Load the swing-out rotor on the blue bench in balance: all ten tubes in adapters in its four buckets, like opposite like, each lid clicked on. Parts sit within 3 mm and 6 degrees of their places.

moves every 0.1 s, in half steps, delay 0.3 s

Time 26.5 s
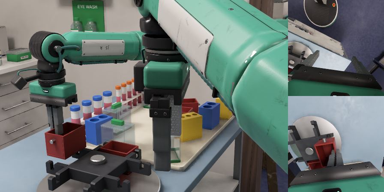C516 R443589484500600500412500547003e517543541 L509556382500600500481500402110e540526299

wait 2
R500502502499500502500
R499510504
R499518504500498502500
R500524502
R502528500
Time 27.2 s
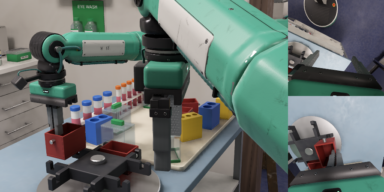C516 R443590484499600500412500547003e517544541 L509556382500600500481500402110e540526299

R502528501
R503528503
R505528503
R504530501
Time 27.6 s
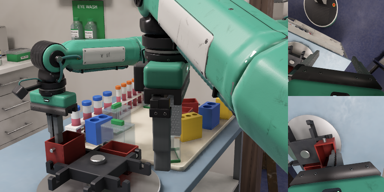C516 R442596484499600500411499546003e517547541 L508556382500600500481500402110e540526299

R502528500
R502524500
R504520501
R505510503
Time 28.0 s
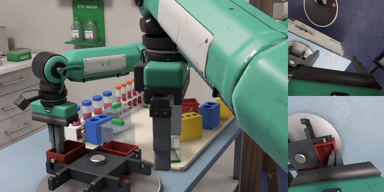C516 R442603484499600500411499546003e517550540 L509556382500600500481500402110e540526299

hold
R502498501
hold
R502500501500500500511
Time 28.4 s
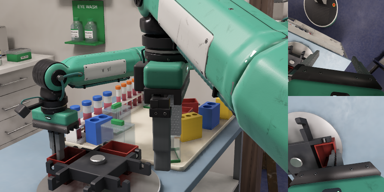C516 R443606484499600500411499546003e518552540 L509556382500600500481500402110e540526299

hold
hold
hold
hold
hold
